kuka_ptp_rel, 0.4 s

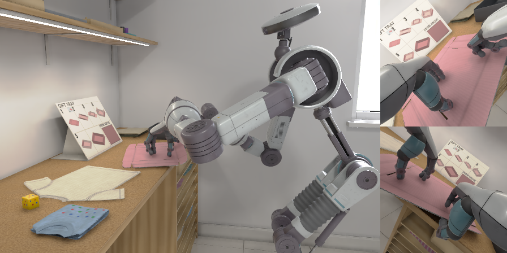R joints 36 21 -10 131 15 -79 14, 647 -175 13, 24 5 -97, 95 17 25, 23, tips 24 29 133, 25 89 135, 8 55 93. L joints 90 36 -72 115 37 -77 56, 695 -6 30, 0 0 -100, -95 33 0, 70, tips 22 -13 153, 30 -102 155, 6 -104 154. Torso joints 391. Base. Camera 310 1510 428, 16 -97 -17, -99 -16 0

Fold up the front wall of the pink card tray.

R: PTP_REL {A1 -0.05, A2 -0.05, A3 -0.10, A4 0.01, A5 -0.15, A6 0.00, A7 0.02}
R: GRIP(23.6)
R: SET_thumb({thumb_x 0.0, thumb_y -1.2, thumb_z 0.2})
L: PTP_REL {A1 1.35, A2 -4.52, A3 -1.00, A4 -3.45, A5 -0.56, A6 -0.76, A7 0.21}
L: GRIP(70.3)
L: SET_thumb({thumb_x -1.2, thumb_y -0.4, thumb_z 0.0})
